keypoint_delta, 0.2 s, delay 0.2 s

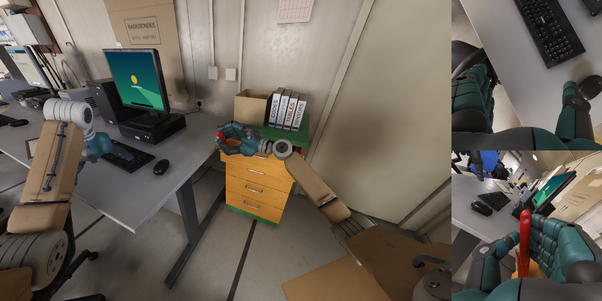R -10 334 620, -86 5 50, 34 -66 66, 16, tips 0 -26 180, 43 16 183, 14 16 183, -14 16 183, -43 16 183. L -495 374 472, -33 89 33, 79 7 61, 156, tips 0 97 180, 43 -93 183, 14 -93 183, -14 -93 183, -43 -93 183. Head -20 33. Camera 515, 0 55 83, 100 0 0

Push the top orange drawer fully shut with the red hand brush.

R516505533506489513495508492t500522492i500489495m500490496r500490496l500491496 L500500500500500500500500500
